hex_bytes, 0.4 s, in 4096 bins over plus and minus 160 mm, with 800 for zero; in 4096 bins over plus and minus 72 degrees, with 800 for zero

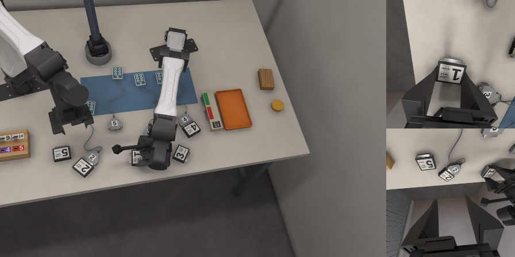R -214 1020 478, 20 86 -46, 92 -1 39, 62. L -18 1166 448, -16 99 1, -8 -2 100, 54. Camera 1984, 13 89 44, 99 -15 0

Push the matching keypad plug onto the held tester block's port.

8249358478038068082C175F8BB5368A58817E3696
